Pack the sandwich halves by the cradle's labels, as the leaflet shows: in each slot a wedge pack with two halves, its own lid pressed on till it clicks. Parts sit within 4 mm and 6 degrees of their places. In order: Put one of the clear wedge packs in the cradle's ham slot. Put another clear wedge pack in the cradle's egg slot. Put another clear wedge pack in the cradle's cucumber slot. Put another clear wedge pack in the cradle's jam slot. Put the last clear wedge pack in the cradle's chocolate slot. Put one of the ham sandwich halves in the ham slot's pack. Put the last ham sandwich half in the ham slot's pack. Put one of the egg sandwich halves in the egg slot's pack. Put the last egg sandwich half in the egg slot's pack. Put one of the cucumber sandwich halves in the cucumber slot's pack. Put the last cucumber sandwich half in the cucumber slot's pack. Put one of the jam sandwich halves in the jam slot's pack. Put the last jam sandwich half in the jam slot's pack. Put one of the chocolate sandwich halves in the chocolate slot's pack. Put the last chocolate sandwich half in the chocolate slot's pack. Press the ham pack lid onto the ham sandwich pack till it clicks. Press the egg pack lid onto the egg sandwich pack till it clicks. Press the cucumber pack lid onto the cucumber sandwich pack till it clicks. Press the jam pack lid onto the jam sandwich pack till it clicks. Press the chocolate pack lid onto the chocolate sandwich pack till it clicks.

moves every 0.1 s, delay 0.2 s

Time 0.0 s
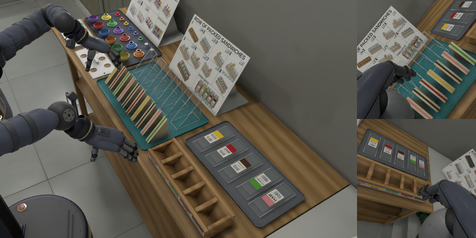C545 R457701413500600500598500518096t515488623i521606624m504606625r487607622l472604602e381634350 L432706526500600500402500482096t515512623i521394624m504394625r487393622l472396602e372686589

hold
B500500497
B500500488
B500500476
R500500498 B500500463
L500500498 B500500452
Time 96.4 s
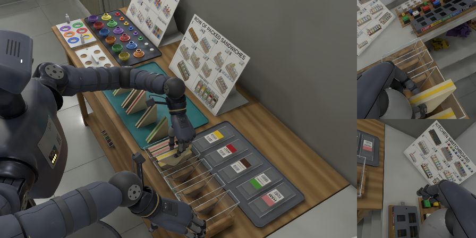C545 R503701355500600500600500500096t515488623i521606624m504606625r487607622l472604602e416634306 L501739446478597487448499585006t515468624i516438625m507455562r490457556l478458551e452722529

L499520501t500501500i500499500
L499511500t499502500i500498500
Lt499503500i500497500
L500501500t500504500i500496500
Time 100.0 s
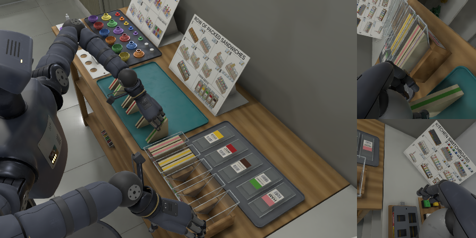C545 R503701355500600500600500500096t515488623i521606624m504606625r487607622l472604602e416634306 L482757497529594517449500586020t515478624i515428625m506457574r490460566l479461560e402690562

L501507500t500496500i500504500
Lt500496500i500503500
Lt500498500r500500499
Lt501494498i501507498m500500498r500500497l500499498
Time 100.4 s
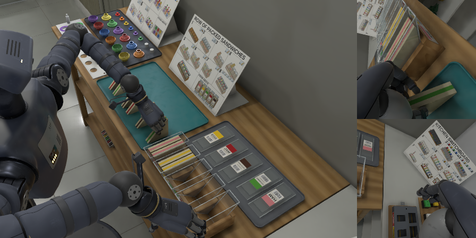C545 R503701355500600500600500500096t515488623i521606624m504606625r487607622l472604602e416634306 L483763497529594517449500586012t515472624i515434625m506457574r490460566l479461560e402692562

Lt501490497i501511497m500500497l501500497
Lm500500497r500500497l501500497
Lt501490497m500500497r500500497l501500497
Lm500500497r500500497
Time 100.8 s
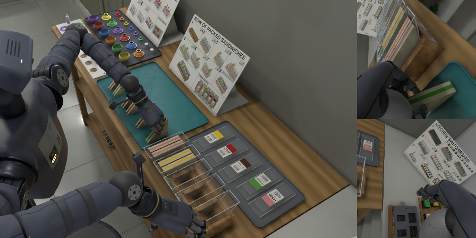C545 R503701355500600500600500500096t515488623i521606624m504606625r487607622l472604602e416634306 L483763497529594518449500586008t515470624i515437625m506457572r490460563l479461557e402692562

Li501509498m500500497r500500497l500500498
Lt500491498m500500497r500500497l500500498
L500498500
L498492499t500490498i501510497m500500497r500499497l500499498
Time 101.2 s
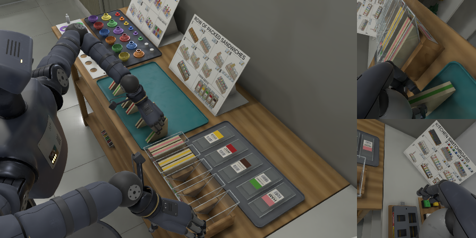C545 R503701355500600500600500500096t515488623i521606624m504606625r487607622l472604602e416634306 L483763497529594518449500586007t515469623i515438625m507457568r490460560l479461554e402692562

L495484496
L492470490499500501500i502510497m500500497l500499498
L491458483498500503500
L495455476497500505500m500499498r500499499l500499499
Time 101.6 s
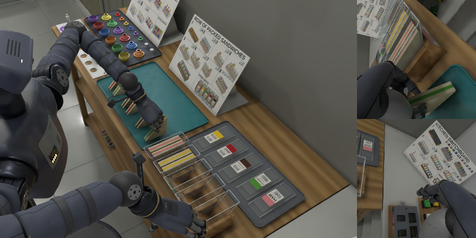C545 R503701355500600500600500500096t515488623i521606624m504606625r487607622l472604602e416634306 L481756496529594517449500586006t515468624i515438625m507456565r490459557l478459552e401688562

L501458469495500508500e523530497
L510465462493500511500e546550489
L518472458492500513500t501490498r499498499
L524481455492501515500
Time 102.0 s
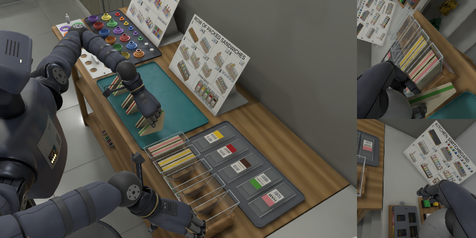C545 R503701355500600500600500500096t515488623i521606624m504606625r487607622l472604602e416634306 L480738483518598510449500586006t515468624i516438625m507455563r490458556l478459551e411699560

L528488454491500516500
L530493453491500516500
L530495454491500515500
L530495455491500515500
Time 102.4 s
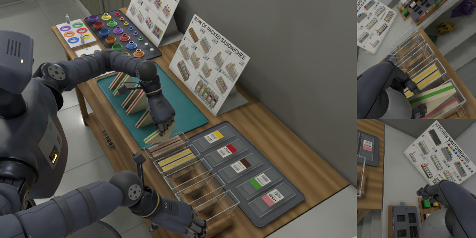C545 R503701355500600500600500500096t515488623i521606624m504606625r487607622l472604602e416634306 L491732463495600497449500586006t515468624i516438625m507455563r490457556l478458551e440715544

L530496455490500515500
L530497456490500514500
L528499459492499513500
L519505472494499509500
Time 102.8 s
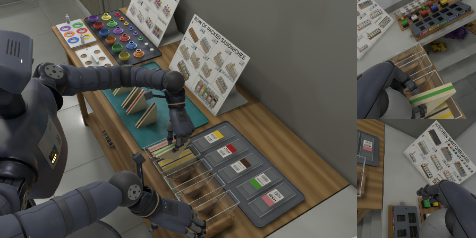C545 R503701355500600500600500500096t515488623i521606624m504606625r487607622l472604602e416634306 L503730443472595484450500587006t515468624i516438625m507455563r490457556l478458551e458719525

L509511487497499504500
L503509497
L500503500499500500500t502490497
hold
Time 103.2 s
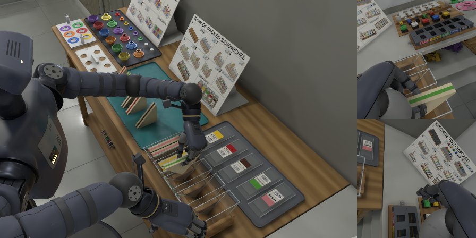C545 R503701355500600500600500500096t515488623i521606624m504606625r487607622l472604602e416634306 L508733434464591479449500586006t515468624i516438625m507455563r490457556l478458551e462721516

hold
L500505501500498499500
L499510502500497500500
L499516503
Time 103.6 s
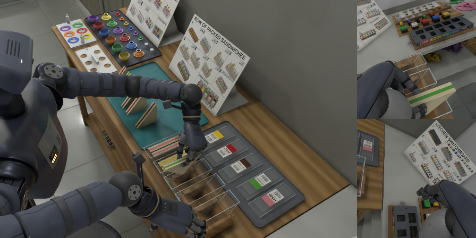C545 R503701355500600500600500500096t515488623i521606624m504606625r487607622l472604602e416634306 L508734434464591478449500586006t515468624i516438625m507455563r490457556l478458551e462722517

L499520502
L500524501
L500524501t501493498i500508498
L499521501t500498499i500503499
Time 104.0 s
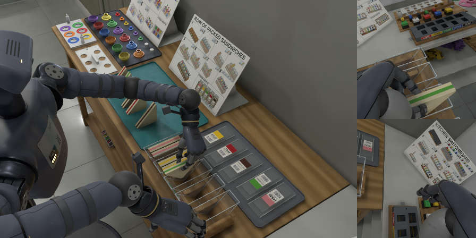C545 R503701355500600500600500500096t515488623i521606624m504606625r487607622l472604602e416634306 L508742435464590478447500585006t515468624i516438625m507455563r490457556l478458551e459725518

L499517501t500501500i500499500
L500509501t500502500i500498500
Lt500503500i500497500
Lt500504500i501496500
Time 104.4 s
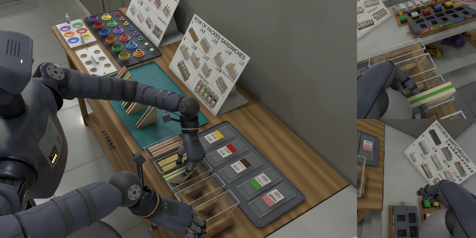C545 R503701355500600500600500500096t515488623i521606624m504606625r487607622l472604602e416634306 L508749435464591478447500585009t516470624i515436625m507455563r490457556l478458551e457728518

Lt499508500i500494500m500499503r500502504l500501504
Lt500508500m500500506r500501504l500501503
Lt499505500r500502507l501502506
Lt500501500m500500506r500500504l501501503
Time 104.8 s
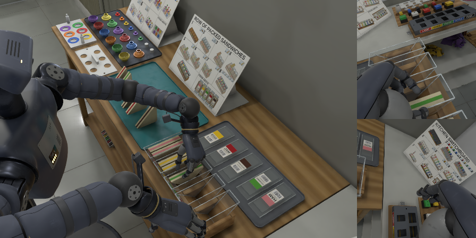C545 R503701355500600500600500500096t515488623i521606624m504606625r487607622l472604602e416634306 L508749435464591478447500585019t515477624i516430625m507455566r490458559l478459554e457728518

Lt500499500m500501505r500499503l500500503
L500499500m500501505r500500502l500500502
L499492501m499500502r500500502
L497485505500500499500t500501500i500499500m499500501
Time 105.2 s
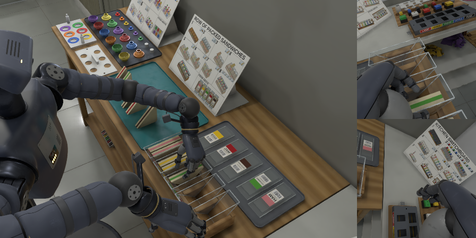C545 R503701355500600500600500500096t515488623i521606624m504606625r487607622l472604602e416634306 L508749435464591478447500585020t515478624i515429625m507456573r490458563l478460558e457728518

L489484519502500496500t500501500r500501501l501500501
L480486533504500494500m500500501
L475492543504500493500r500501501e472489541
L473498547505501492500e465489543
